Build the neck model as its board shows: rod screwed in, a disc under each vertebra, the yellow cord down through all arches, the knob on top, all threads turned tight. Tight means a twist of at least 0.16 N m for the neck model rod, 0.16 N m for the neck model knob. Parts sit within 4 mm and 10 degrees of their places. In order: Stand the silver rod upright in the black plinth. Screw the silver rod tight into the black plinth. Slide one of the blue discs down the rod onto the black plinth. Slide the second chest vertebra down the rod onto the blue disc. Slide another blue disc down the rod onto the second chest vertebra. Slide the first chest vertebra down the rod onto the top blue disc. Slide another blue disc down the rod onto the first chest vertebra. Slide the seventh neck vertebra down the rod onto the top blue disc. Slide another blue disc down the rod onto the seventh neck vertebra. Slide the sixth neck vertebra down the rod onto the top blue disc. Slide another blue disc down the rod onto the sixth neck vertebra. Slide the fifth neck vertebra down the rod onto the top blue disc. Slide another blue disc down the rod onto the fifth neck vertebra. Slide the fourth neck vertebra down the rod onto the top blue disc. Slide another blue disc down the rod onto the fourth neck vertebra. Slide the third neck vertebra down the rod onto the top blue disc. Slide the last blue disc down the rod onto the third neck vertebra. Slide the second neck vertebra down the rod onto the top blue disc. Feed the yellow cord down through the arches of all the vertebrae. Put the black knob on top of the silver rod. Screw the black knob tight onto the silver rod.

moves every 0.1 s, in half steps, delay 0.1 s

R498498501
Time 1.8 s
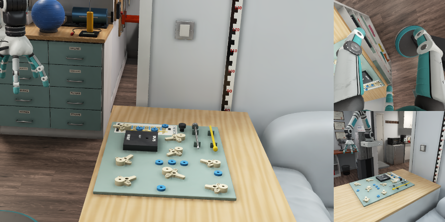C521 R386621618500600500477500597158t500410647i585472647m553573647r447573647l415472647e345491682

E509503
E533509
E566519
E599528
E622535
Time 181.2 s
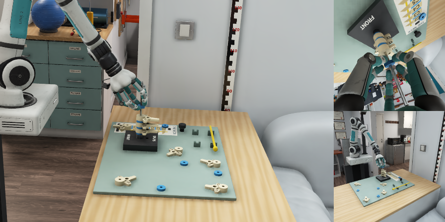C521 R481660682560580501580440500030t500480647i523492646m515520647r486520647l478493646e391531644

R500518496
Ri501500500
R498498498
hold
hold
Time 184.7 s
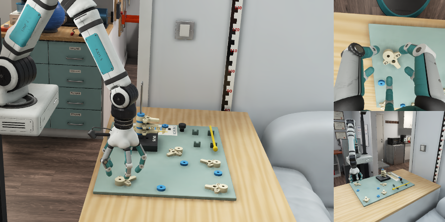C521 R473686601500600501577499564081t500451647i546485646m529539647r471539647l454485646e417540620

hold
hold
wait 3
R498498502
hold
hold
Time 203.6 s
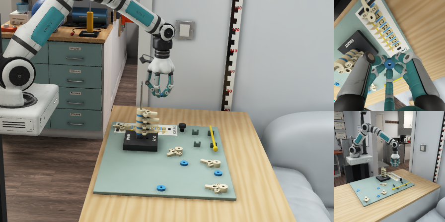C521 R498651712501600501600499501025t500479647i520493646m512516647r488516647l482494647e418543660

R459404423
R455414413
R451428407
R453452411
R459476421
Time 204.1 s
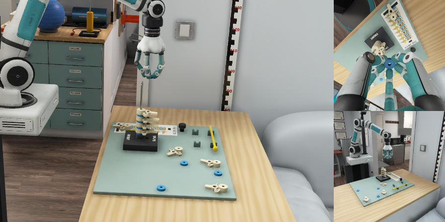C521 R487628691501600501600499501025t500479647i520493646m512516647r488516647l482494647e399532644

R475504450
R488522476
R496520490
hold
hold
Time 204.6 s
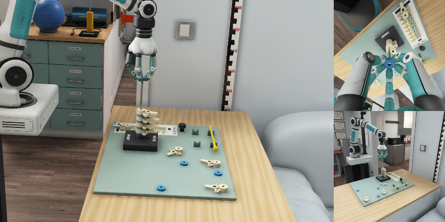C521 R483630682500600500600500501025t500479647i520493646m512516647r488516647l482494647e395531642

hold
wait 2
R498500498
R498504498
R498508498
R498508498
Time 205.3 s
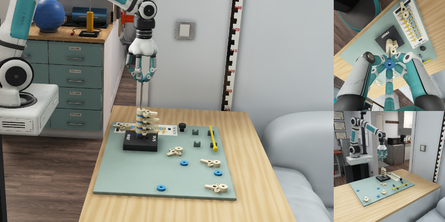C521 R483631681500600500600500501025t500479647i520493646m512516647r488516647l482494647e396531642

R498508498
R498510498
R498510498
R498510498
R498510498
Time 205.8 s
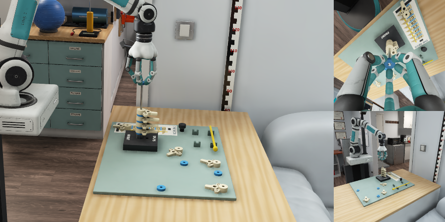C521 R483634681500600500600500501025t500479647i520493646m512516647r488516647l482494647e397532643

R498506498
hold
hold
Rt500501500i501500500m500501500r500501500l499500500
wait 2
Rm501500500r499500500
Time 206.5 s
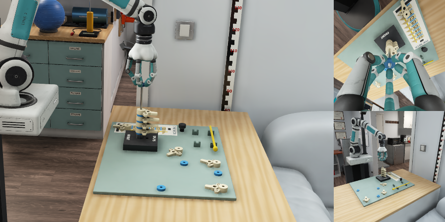C521 R483635681500600500600500501026t500479647i521493646m513517647r488517647l481494647e397532643

Rm501500500r499500500
Rl499500500
Rm501501500
Rr500501500
Ri501500500m500501500
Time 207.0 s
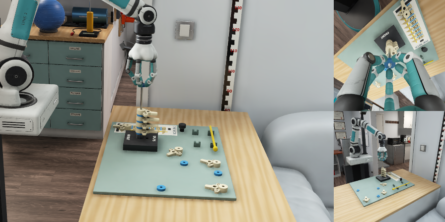C521 R483635681500600500600500501027t500479647i521493646m514518647r487517647l480494647e397532643

Rm500501500
hold
Rr499500500
R498500498
R498508498500500494500i501500500
R496516498500500486500r500501500
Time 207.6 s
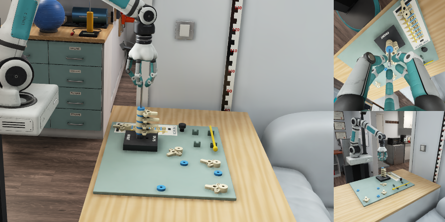C521 R483636682501600500600499501028t500479647i522493646m514519647r487518647l480494647e397532643

R494522498500500474500r500501500
R492528496501500464500
R490530496501500458500
R490530498501500458500
R490526498501500460500
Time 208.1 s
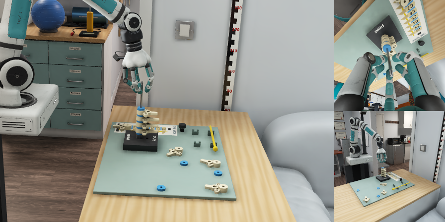C521 R482643681529596500596471501029t500479647i523493646m514519647r487519647l480494647e387530639

R492524498501500464500
R492522498500500470500
R492524500500500474500
R494526500502500478500
R496528498502500484500
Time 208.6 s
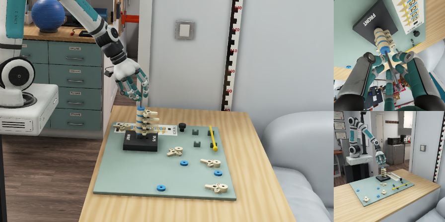C521 R481650682556583500583444501029t500479647i523493646m514519647r487519647l480494647e384530638

R498530498500500490500
R500528498
R500518498
hold
hold
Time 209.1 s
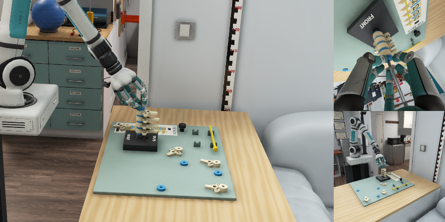C521 R481657682560580501580440501029t500480647i523493646m514519647r487519647l480494647e388530642

hold
hold
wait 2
R502500498
hold
hold
